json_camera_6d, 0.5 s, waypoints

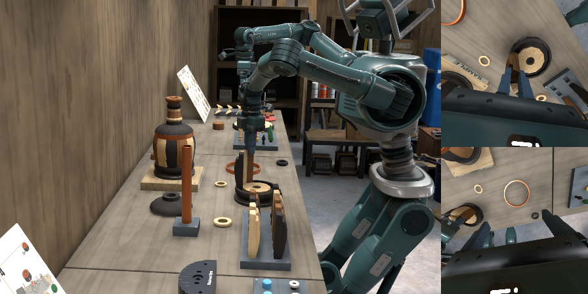R 87 -204 1915, -1 96 27, 7 -27 96, 110. L 98 8 1716, -2 96 27, 45 25 -86, 16. Base. Camera 634, 2 -96 -27
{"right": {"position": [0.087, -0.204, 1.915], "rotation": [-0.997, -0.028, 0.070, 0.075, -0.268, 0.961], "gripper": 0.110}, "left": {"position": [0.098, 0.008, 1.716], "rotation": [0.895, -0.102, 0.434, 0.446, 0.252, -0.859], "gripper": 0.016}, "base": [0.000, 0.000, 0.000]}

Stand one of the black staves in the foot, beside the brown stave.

{"right": {"position": [0.087, -0.204, 1.915], "rotation": [-0.997, -0.039, 0.067, 0.075, -0.271, 0.960], "gripper": 0.110}, "left": {"position": [0.098, 0.008, 1.716], "rotation": [0.897, -0.108, 0.429, 0.442, 0.252, -0.861], "gripper": 0.034}, "base": [0.000, 0.000, 0.000]}
